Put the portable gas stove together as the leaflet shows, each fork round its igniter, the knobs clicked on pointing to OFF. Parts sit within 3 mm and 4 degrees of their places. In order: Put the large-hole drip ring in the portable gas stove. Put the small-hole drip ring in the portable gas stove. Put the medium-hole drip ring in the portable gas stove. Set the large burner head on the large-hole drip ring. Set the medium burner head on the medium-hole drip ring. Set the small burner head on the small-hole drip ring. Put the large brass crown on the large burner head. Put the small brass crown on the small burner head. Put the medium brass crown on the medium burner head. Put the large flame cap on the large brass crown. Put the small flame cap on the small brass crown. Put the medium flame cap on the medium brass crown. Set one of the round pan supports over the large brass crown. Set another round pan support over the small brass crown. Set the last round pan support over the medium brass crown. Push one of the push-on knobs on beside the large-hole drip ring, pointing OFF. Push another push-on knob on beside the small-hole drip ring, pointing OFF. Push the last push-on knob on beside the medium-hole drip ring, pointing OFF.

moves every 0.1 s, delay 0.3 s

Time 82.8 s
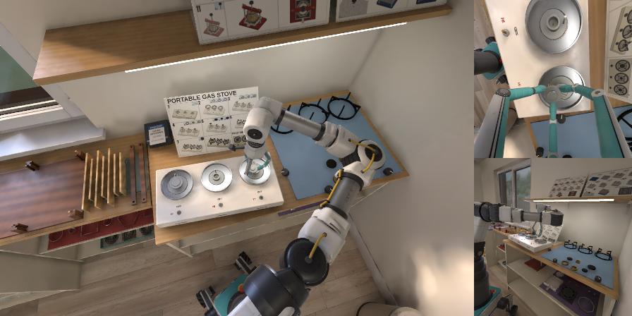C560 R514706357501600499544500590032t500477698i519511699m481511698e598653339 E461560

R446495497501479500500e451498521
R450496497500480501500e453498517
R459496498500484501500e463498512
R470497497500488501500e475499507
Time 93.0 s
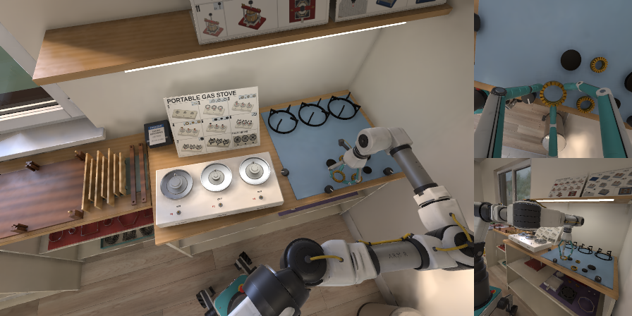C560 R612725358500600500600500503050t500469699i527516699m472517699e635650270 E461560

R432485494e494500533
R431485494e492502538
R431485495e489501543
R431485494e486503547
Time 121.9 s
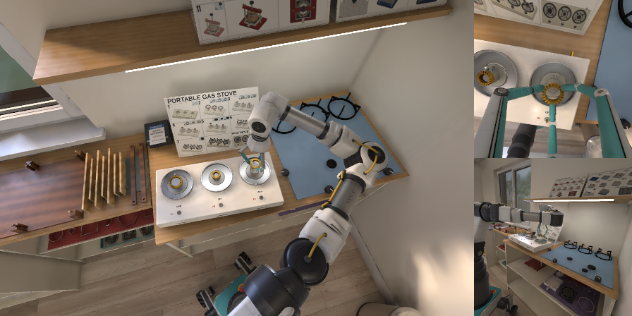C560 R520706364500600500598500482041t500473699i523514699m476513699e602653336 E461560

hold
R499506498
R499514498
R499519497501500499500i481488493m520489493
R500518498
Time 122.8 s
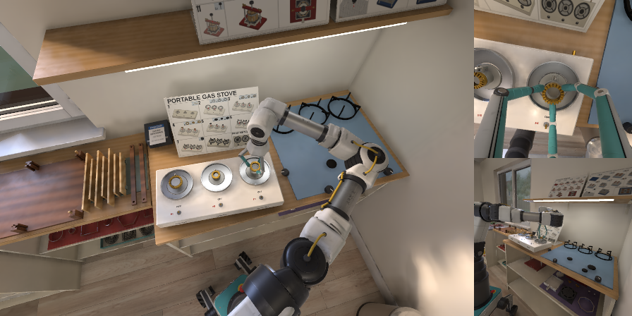C560 R520713364500600500598500482041t500473699i523514699m476513699e602654336 E461560

hold
hold
hold
R500499499t500508498i490494497m510494497
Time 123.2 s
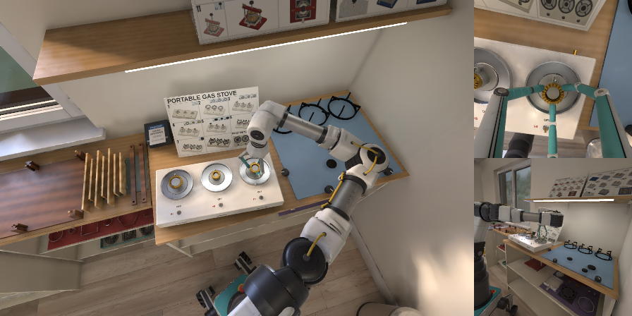C560 R520715364500600500598500482041t500473699i523514699m476513699e603655335 E461560

Rt500500501i499500500m500500501
Rt500499500i501500500m499500500
Rt500498500i501501500m499501500
Rt500498499i502501500m499501499
Rt500498500i502501500m498501500
Rt500497500i503501500m497502500
Ri502501500
Rt500498500i502501500
Rt500498500m499501500
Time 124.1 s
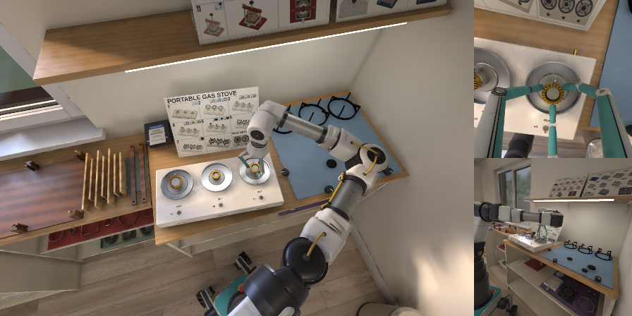C560 R520716364500600500598500482048t500469699i527515699m473515699e603655335 E461560

R500492498
R500482498i501501501
R508474500500501500500t500494501i506504501m495503501
R523472503500502500500m495503500
R541479507500503500500i504502500m496503500
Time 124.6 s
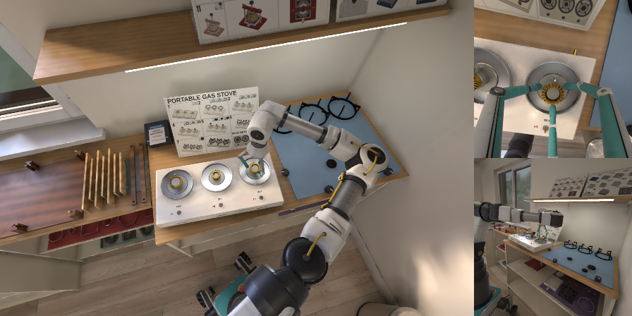C560 R520715364500600500598500482054t500466699i529516699m471516699e603655335 E461560

R554491509500504500500
R561501510e538497460
R564506511500503500500e536499457
R564508511500503500500
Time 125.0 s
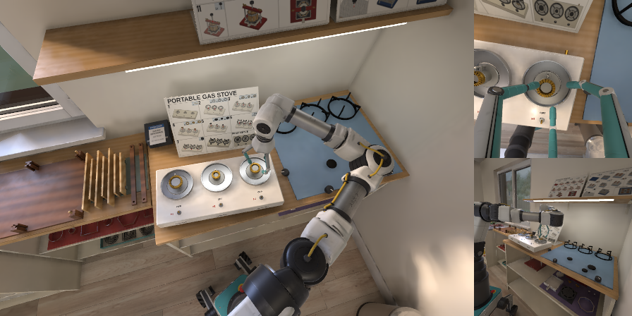C560 R526707365500600500598500480066t500460700i534520700m466519699e607653332 E461560

R564508511500503500500
R564509511500504499500
R564509511
R564509511501503500500e518499466
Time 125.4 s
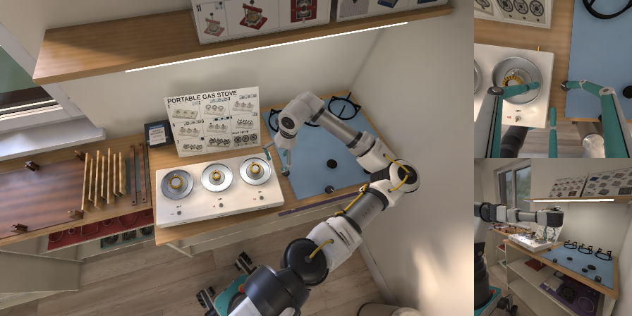C560 R548708368500600500597500476066t500460700i534520700m466520699e619652317 E461560

R564509511501503500500
R564509511501503500500
R564509510500503499500
R564509511500503499500e507499482
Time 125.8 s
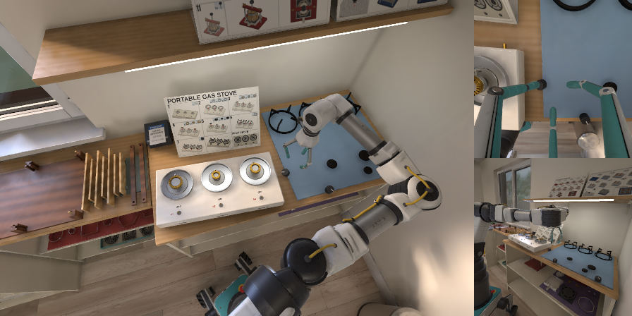C560 R569712373500600500596500473066t500460700i534520700m466520699e626650304 E461560

R564509511500504499500e505501487
R564509511e504502489
R564509511501503500500e503502492
R564509511501503500500e501501497
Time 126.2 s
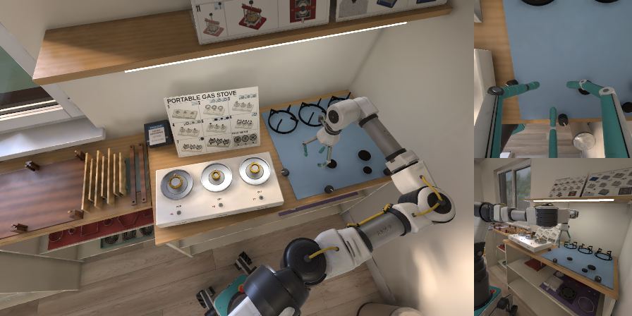C560 R588715376500600500595500470066t500460700i534520700m466520699e630650296 E461560

R564509511501503499500e500502500
R564509511501503499500
R564509511501503499500
R564509510500504499500
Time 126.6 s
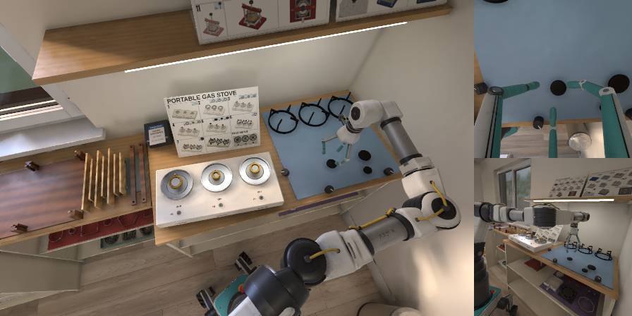C560 R613719381499600500594501466066t500460700i534520700m466520699e631650293 E461560

R563509511
R559508510501503499500e490506524
R551506508501502499500e489507524
R540504506501502499500e489507522
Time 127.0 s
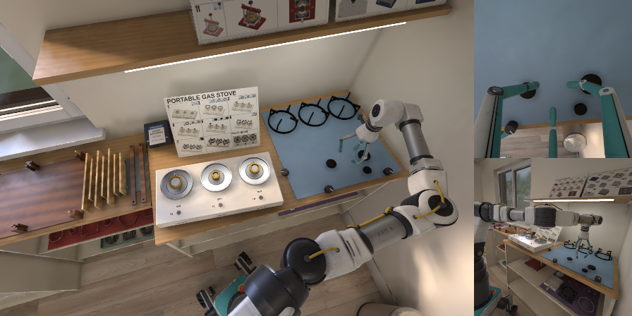C560 R635723385499600500593501462066t500460700i534520700m466520699e630650295 E461560

R528502504
R518501501
hold
R502499499500501499500
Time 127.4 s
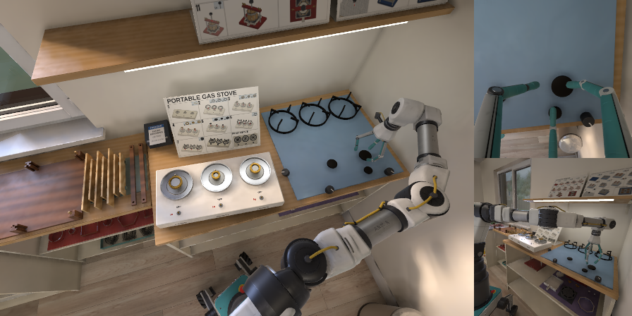C560 R654725388499600500591501459066t500460700i534520700m466520699e627651301 E461560

hold
hold
hold
hold
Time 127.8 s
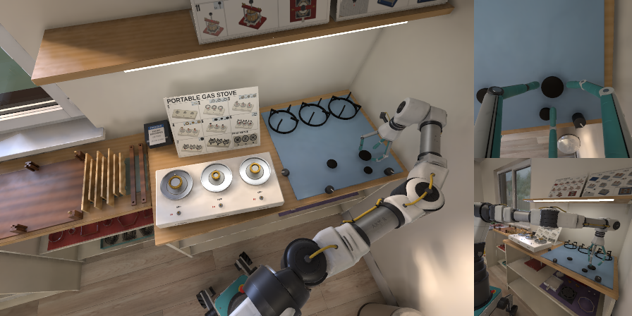C560 R659726388500600500591500459066t500460700i534520700m466520699e626651303 E461560

hold
hold
hold
R498498498
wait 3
R499509499
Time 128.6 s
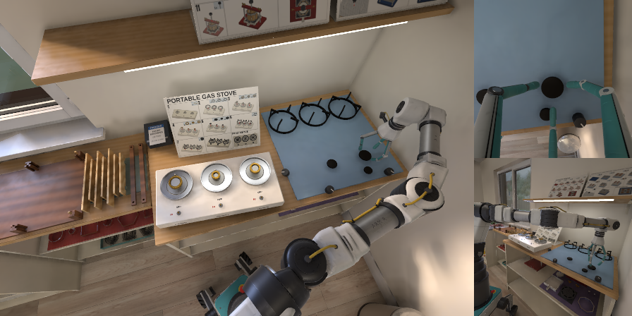C560 R659726389500600500591500458066t500460700i534520700m466520699e626651303 E461560

R499520500
R498525500
R498523500
R499514499
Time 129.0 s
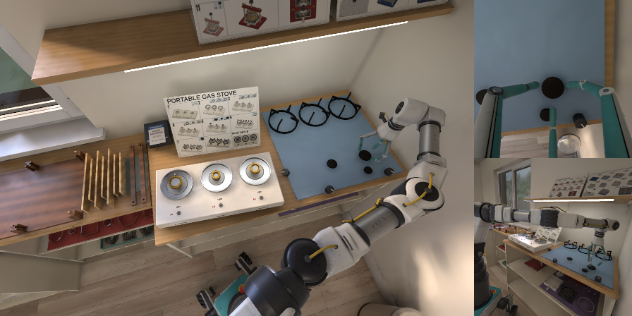C560 R658727389500600500591500458066t500460700i534520700m466520699e626651303 E461560

R499506498501500500500
hold
R499499497t500503500i497498500m502499500
Rt500509500i492496500m507496500
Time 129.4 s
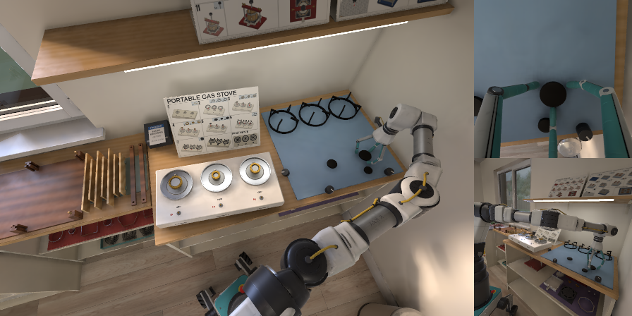C560 R658735389500600500591500458066t500460700i534520700m466520699e626653305 E461560

Rt500504499i496498499m504498499
Rt500510497i488493497m513492497
Rt500515496i481489495m520489495
Rt500516497i480489495m521488495
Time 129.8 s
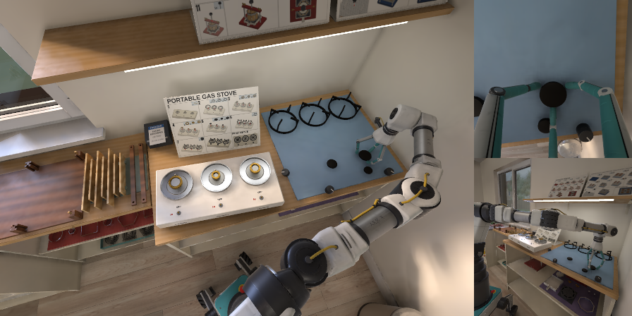C560 R658735389500600500591500458057t500466700i530517700m469518699e626653304 E461560

Rt500515497
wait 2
R498487498
R495475497
R480468494e503495492
R462468490e507495484
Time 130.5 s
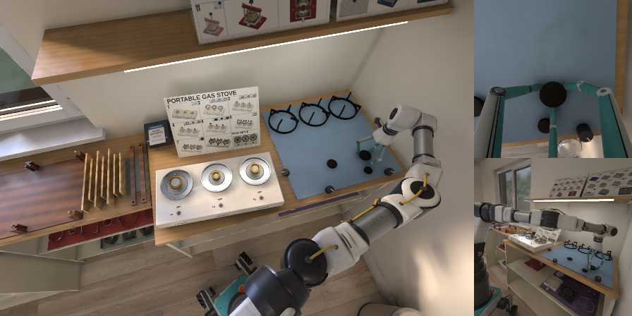C560 R658735389500600500591500458053t500468698i528516699m471517699e626653304 E461560

R447474486e509497481
R439480485e507498483
R435485484e506499485
R433487484e504500489
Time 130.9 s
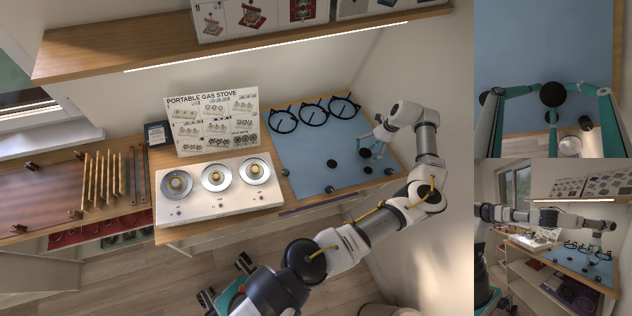C560 R655728388500600500591500458053t500468698i528516699m471517699e628651300 E461560

R433487484
R434488484
R434488485
R434488484e498501506
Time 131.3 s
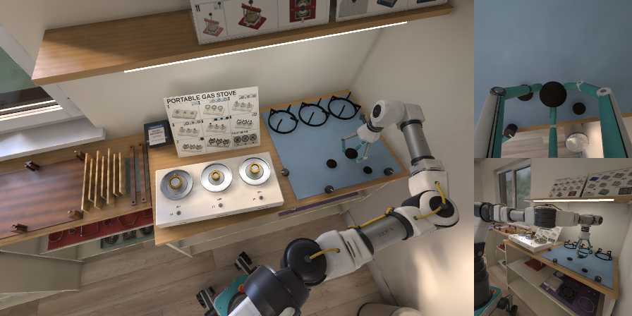C560 R631722384501600501591499458053t500468698i528516699m471517699e630651293 E461560

R434487484e497502509
R434487484i480490495m520487494e496503512
R434487484e494502516
R434487484e492501520
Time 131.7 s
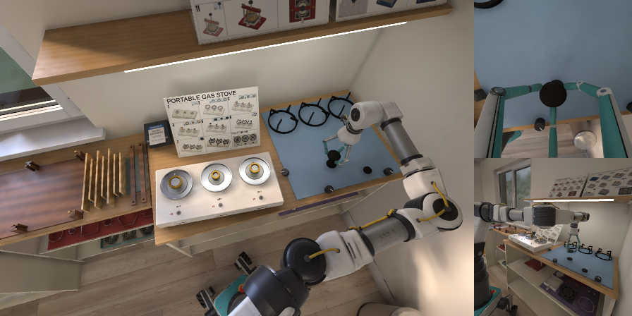C560 R609719380501600501591499458053t500468698i528516699m471517699e631649292 E461560

R434487484e490502524
R434487485
R434488485
R435488484
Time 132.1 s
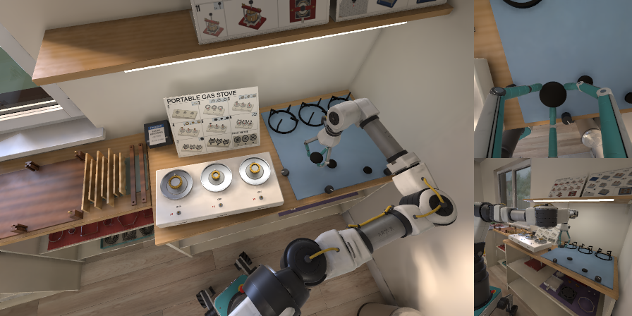C560 R586715375501600501591500458053t500468698i528516699m470517699e629650296 E461560

R434488484
R434488484
R434489484
R434490484m522488494
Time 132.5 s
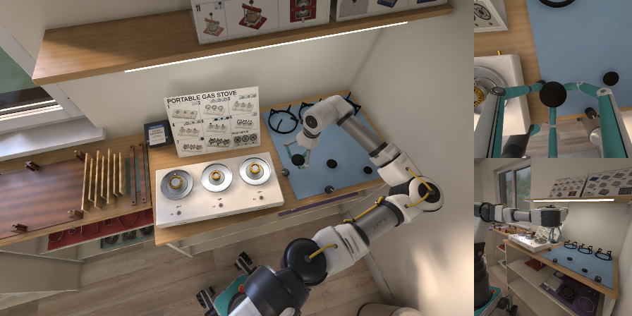C560 R564711370501600501591500458053t500468698i528516699m470517699e625650306 E461560

R434492484
R434493484
R434494484
R434494484500500501500e455503540
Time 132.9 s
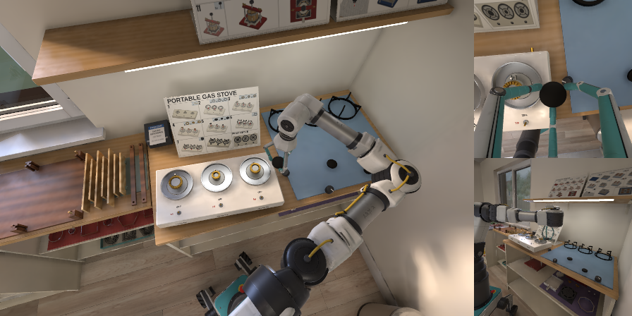C560 R542708365501600500591500458053t500468698i528516699m470517699e616651320 E461560

R433494484e451500538
R433494484
R433495484
R434496484
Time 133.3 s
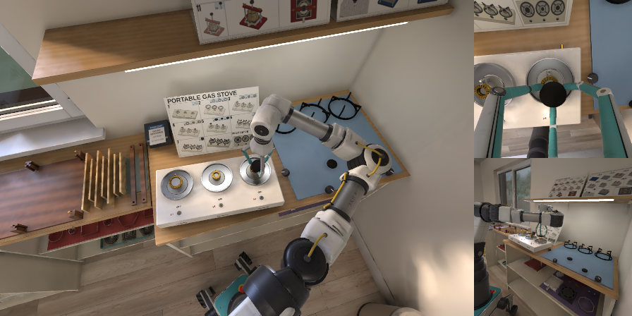C560 R519706361500600500591500458053t500468698i528516699m471517699e602654336 E461560

R434495484
R434495483
R434495483
R434495483e436496514
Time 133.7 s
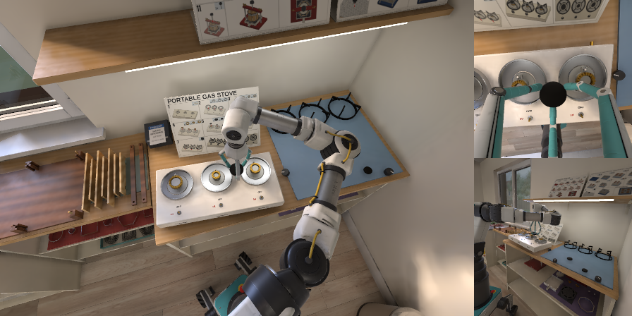C560 R496705356500600500591500458053t500468698i528516699m471517699e582654349 E461560

R434495484
R433495484e436488506
R434496484e437485502
R435495484e439485499
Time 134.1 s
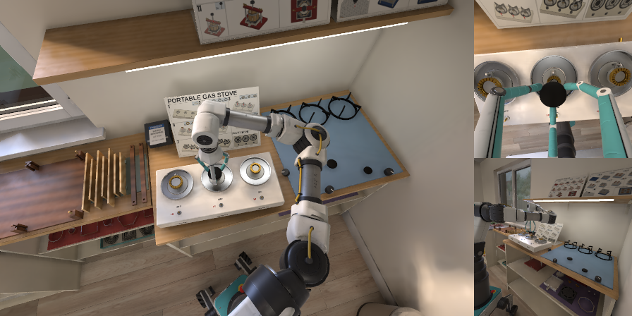C560 R474704351500600500591500458053t500468698i528516699m471517699e559654356 E461560

R440495485
R447496487
R460497490
R473497492
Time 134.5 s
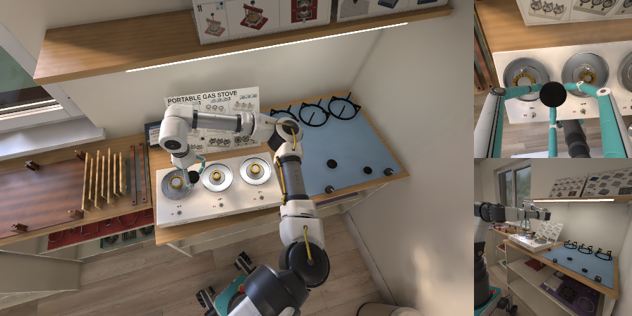C560 R452703347501600500591499458053t500468698i528516699m471517699e537649358 E461560

hold
hold
R499498499
hold
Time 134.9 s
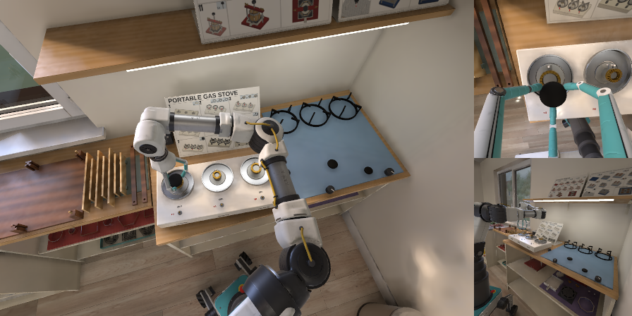C560 R437702343500600500591500458053t500468698i528516699m471517699e523647356 E461560

hold
hold
hold
R500499498
R501499498
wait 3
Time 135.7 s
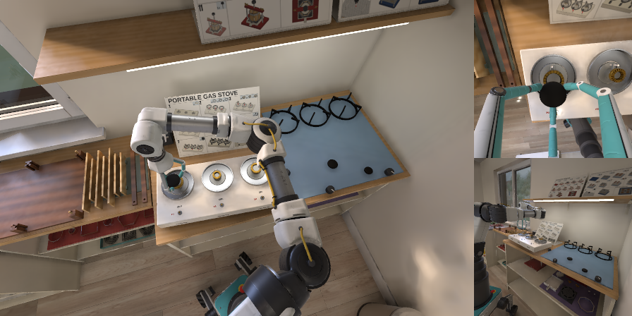C560 R436702343500600500591500458053t500468698i528516699m471517699e522647356 E461560

hold
R499507504
R498515510500500499500t500513498i481489495
R498523512
R499524510
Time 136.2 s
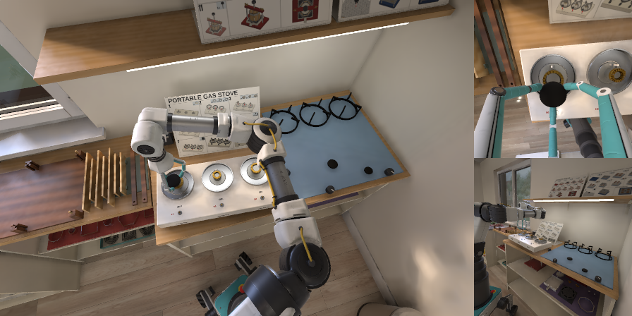C560 R436702343500600500591500458053t500468698i528516699m471517699e522647356 E461560

R500521505
R500515501
R500508499
hold
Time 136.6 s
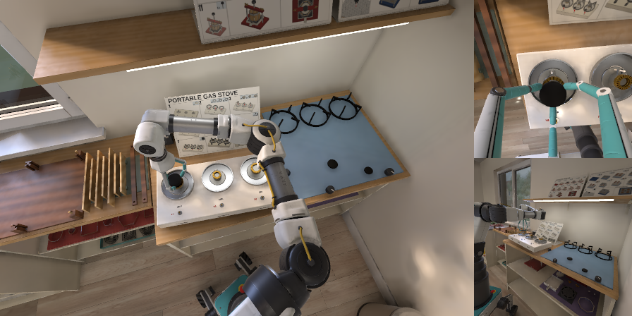C560 R435709347501600500591499458053t500467699i528516699m471517699e522650356 E461560

hold
hold
Rt500511498i485493496m516491496
Rt500504499i495497499m505497499
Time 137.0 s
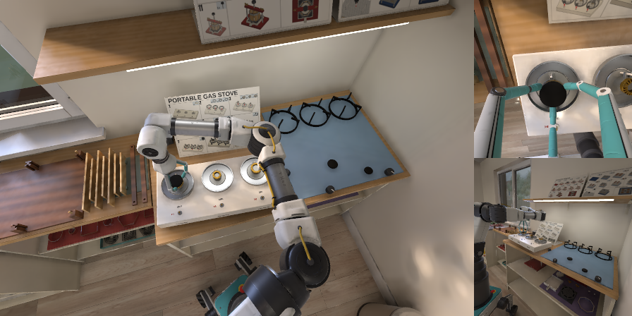C560 R435713348501600500591499458053t500467699i528516699m471517699e523652357 E461560

Rt500499500i501500500m499500500
Rt500499500i501501500m499501500
Rt500498500i501501500m499501500
Rt500498500i502501500m498501500
Rt500496500i503502500m497502500
Ri503502500
Rt500497500m498501500
Ri502501500
R500497499
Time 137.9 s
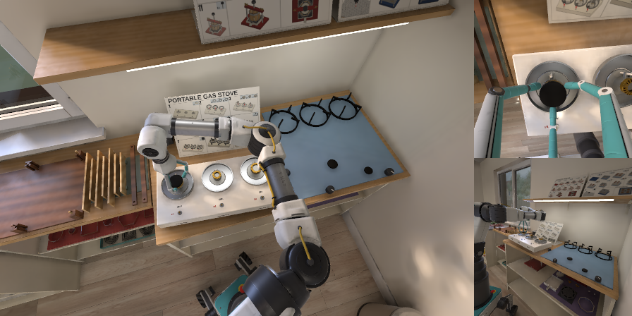C560 R435713348500600500591500458060t500464699i532518699m468519699e523652357 E461560

R500487499i501501501
R503476499
R517469500
R535471502t500502501i497499500m502499501
R553481504t500508501i495497500m506496501
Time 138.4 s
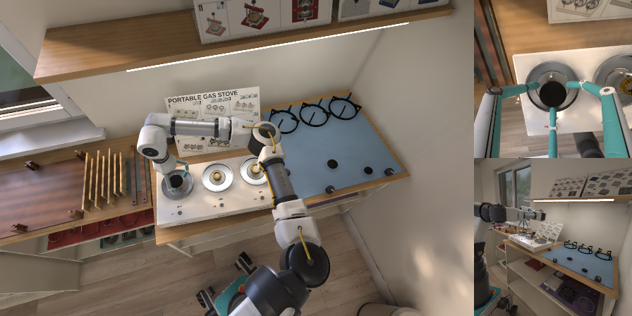C560 R435712348501600500591499458066t500461699i535519699m466520699e523652357 E461560

R564491506t500505500m504498500
R568498506t500506500i495497500m504497500
R570501506t500501500i499500500m501499500
R570502505t500506499i494497499m507496499e570503493
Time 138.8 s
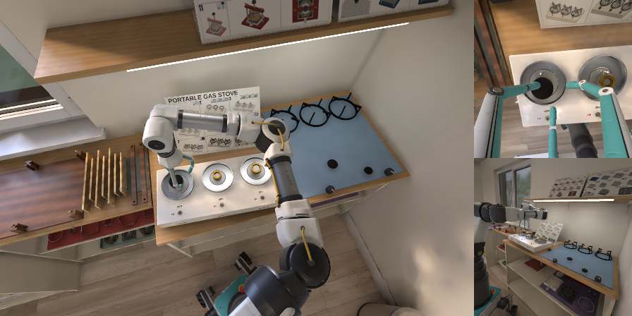C560 R445703349500600500591500458061t500464700i532519700m468519700e532649358 E461560

R570502505t500502500i497499500m502499500
R569501505t500504499i495497499m505498499
R569501506t500499500i501500500m499501500
R569502506i501500500
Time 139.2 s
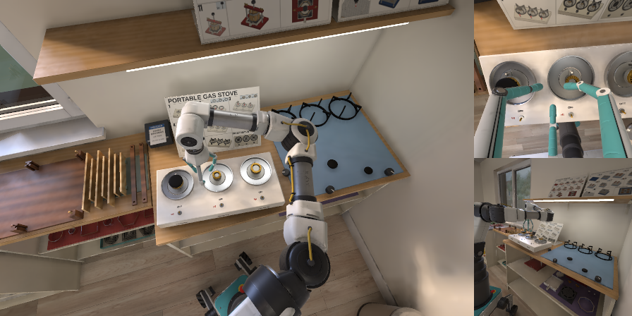C560 R468703351500600500591500458050t500469699i528516700m473516699e555650357 E461560

R570502506
R570501505
R569501505
R569502505
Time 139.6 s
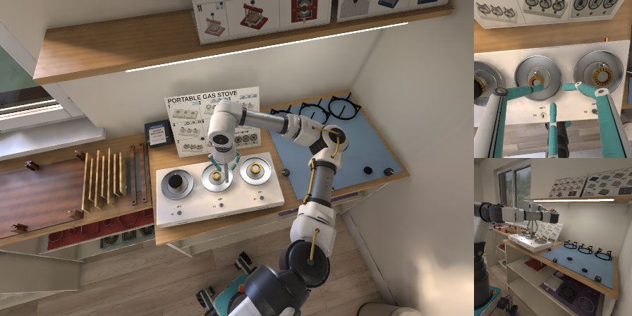C560 R492705353500600500591500458045t500471699i526515699m475515699e578652351 E461560

R569502506
R569502506
R569503506
R569505505e546501445
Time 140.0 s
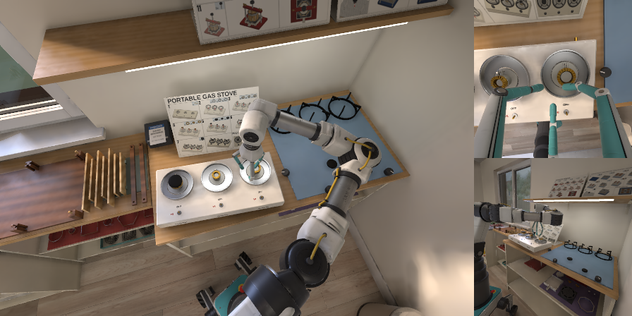C560 R515706356500600500591500458046t500471699i526515699m474515699e600653338 E461560

R569506505e540503445
R569507505
R569508506
R569509506
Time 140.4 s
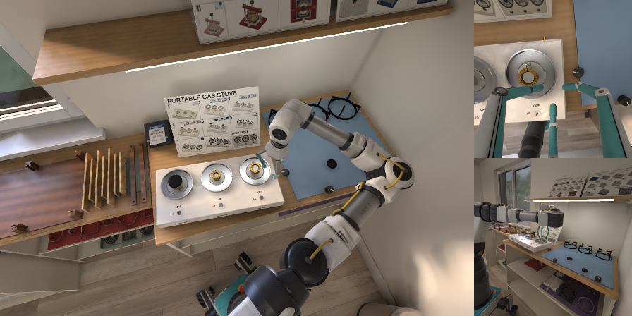C560 R539707358500600500591500458046t500471699i526515699m474515699e617652320 E461560

R569509506
R569510506e517502456
R568510506e513502461
R568510506e511502464
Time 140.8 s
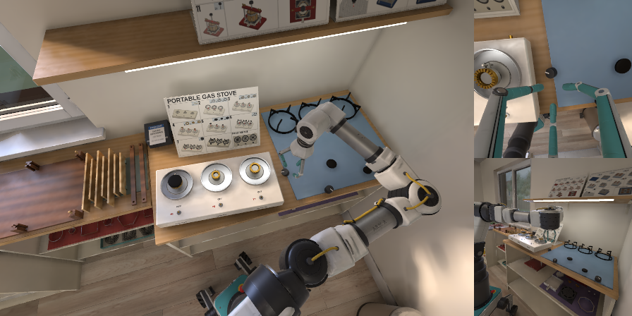C560 R562711360500600500591500458046t500471699i526515699m474515699e628653302 E461560

R569510505e508502470
R569510505e506502475
R569510505e505502478
R569510506e503501484
